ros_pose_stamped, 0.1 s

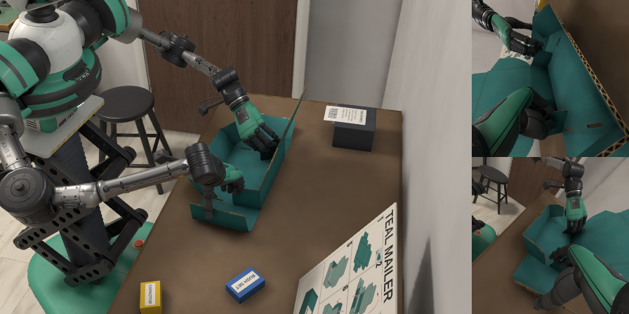R 536 -133 58, -1 -2 -100, 4 100 -2, 84, tips 16 -3 125, 21 96 126, 5 96 126, -12 88 122, -27 92 108. L 583 112 41, 61 20 -77, -32 95 -1, 0, tips 13 -38 123, 21 -51 126, 5 -49 124, -12 -49 120, -27 -49 109. Base. Camera 870 -901 861, -27 73 -63, 94 33 -2
right_pose: {position: {x: 0.5360, y: -0.1327, z: 0.0583}, orientation: {x: -0.021, y: -1.000, z: 0.009, w: 0.003}}
right_gripper: {position: 0.0842}
right_thumb: {thumb_x: 0.0159, thumb_y: -0.0033, thumb_z: 0.1249}
right_index: {index_x: 0.0211, index_y: 0.0962, index_z: 0.1264}
right_middle: {middle_x: 0.0051, middle_y: 0.0956, middle_z: 0.1260}
right_ring: {ring_x: -0.0121, ring_y: 0.0879, ring_z: 0.1218}
right_little: {little_x: -0.0274, little_y: 0.0922, little_z: 0.1081}
left_pose: {position: {x: 0.5827, y: 0.1122, z: 0.0409}, orientation: {x: -0.157, y: 0.927, z: 0.051, w: 0.338}}
left_gripper: {position: 0.0000}
left_thumb: {thumb_x: 0.0131, thumb_y: -0.0383, thumb_z: 0.1233}
left_index: {index_x: 0.0214, index_y: -0.0514, index_z: 0.1259}
left_middle: {middle_x: 0.0048, middle_y: -0.0494, middle_z: 0.1238}
left_ring: {ring_x: -0.0119, ring_y: -0.0493, ring_z: 0.1195}
left_little: {little_x: -0.0274, little_y: -0.0493, little_z: 0.1093}
base: {forward: 0.0000, left: 0.0000, turn_left: 0.000}

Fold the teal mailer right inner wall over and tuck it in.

right_pose: {position: {x: 0.5381, y: -0.1131, z: 0.0739}, orientation: {x: -0.017, y: -1.000, z: -0.003, w: 0.007}}
right_gripper: {position: 0.0788}
right_thumb: {thumb_x: 0.0153, thumb_y: 0.0023, thumb_z: 0.1259}
right_index: {index_x: 0.0212, index_y: 0.0954, index_z: 0.1267}
right_middle: {middle_x: 0.0041, middle_y: 0.0956, middle_z: 0.1260}
right_ring: {ring_x: -0.0121, ring_y: 0.0929, ring_z: 0.1218}
right_little: {little_x: -0.0278, little_y: 0.0944, little_z: 0.1074}
left_pose: {position: {x: 0.5813, y: 0.1089, z: 0.0287}, orientation: {x: -0.152, y: 0.932, z: 0.051, w: 0.326}}
left_gripper: {position: 0.0003}
left_thumb: {thumb_x: 0.0195, thumb_y: -0.0708, thumb_z: 0.1068}
left_index: {index_x: 0.0192, index_y: -0.0309, index_z: 0.1159}
left_middle: {middle_x: 0.0050, middle_y: -0.0438, middle_z: 0.1208}
left_ring: {ring_x: -0.0119, ring_y: -0.0491, ring_z: 0.1194}
left_little: {little_x: -0.0271, little_y: -0.0500, little_z: 0.1093}
base: {forward: 0.0001, left: -0.0002, turn_left: 0.000}
